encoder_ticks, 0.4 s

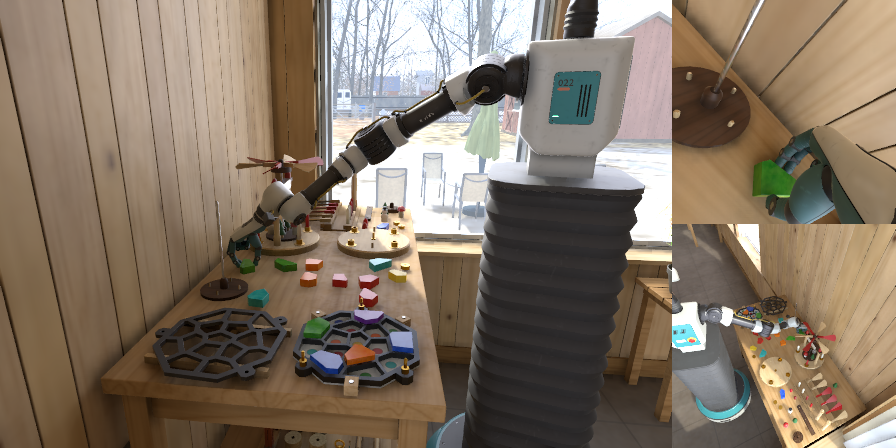R joints -22 60 50 41 -27 53, 161 -810 26, -8 -4 -100, 41 -91 0, 32, tips 15 20 124, 24 67 126, 6 67 125, -10 40 65, -21 39 59. Torso joints 461. Base. Camera 1131 -130 489, -89 -36 -29, -37 93 0
1801,2736,2615,2513,1743,2655,32,15,20,124,24,67,126,6,67,125,-10,40,65,-21,39,59,461,0,0,2048

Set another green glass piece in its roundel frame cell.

1694,2795,2700,2514,1750,2764,16,16,33,123,23,60,124,6,61,124,-10,40,61,-20,40,56,461,0,0,2048
